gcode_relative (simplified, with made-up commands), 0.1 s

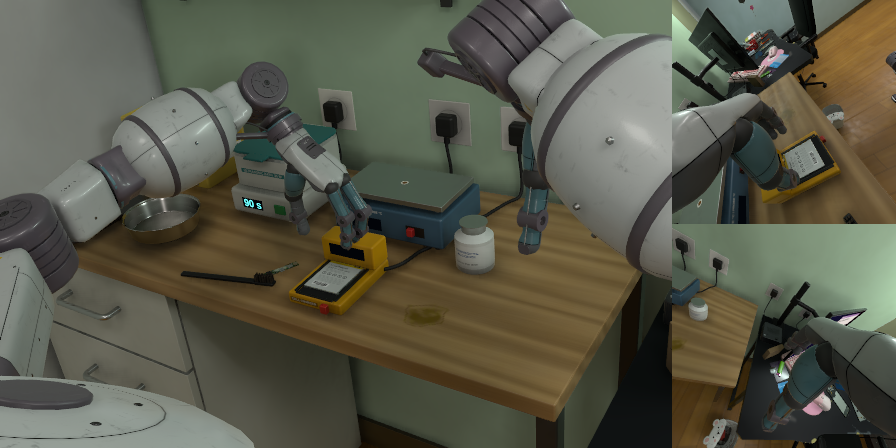R 745 67 324, 0 0 -100, 100 0 0, 119, tips 21 -14 152, 30 130 154, 6 130 155. L 767 568 116, 0 1 -100, -28 96 1, 73, tips 21 -12 153, 30 -105 155, 6 -105 155. Camera 124 -380 734, 51 72 -47, 77 -62 -13

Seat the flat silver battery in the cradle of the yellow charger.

T1 G91 G1 X0.0 Y-0.1 Z0.0
T2 G91 G1 X-3.1 Y11.0 Z10.0 A0.0 B0.0 C0.0 S85.0
